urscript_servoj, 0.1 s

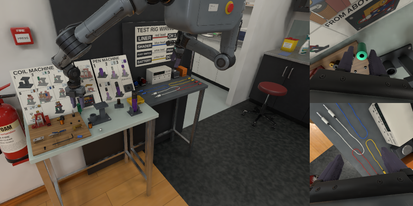R joints -10 5 -11 120 31 -99 95, 391 -218 1098, 19 8 -98, 91 -40 14, 94. L joints 17 54 -36 68 -62 -26 -140, 381 498 945, 0 0 -100, -62 -79 0, 39. Torso joints 712. Base. Camera -601 650 1523, 70 -50 -51, -56 -83 5
servoj([-0.1783, 0.0786, -0.1923, 2.0923, 0.5414, -1.7235, 1.6553]) # right
rq_move(0) # right
servoj([0.2883, 0.9451, -0.6349, 1.1911, -1.0846, -0.4514, -2.4385]) # left
rq_move(150) # left
set_torso([0.712])
set_base([0.000, 0.000, 0.0000])

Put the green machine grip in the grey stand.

rq_move(255) # left
set_base([0.000, 0.000, 0.0003])
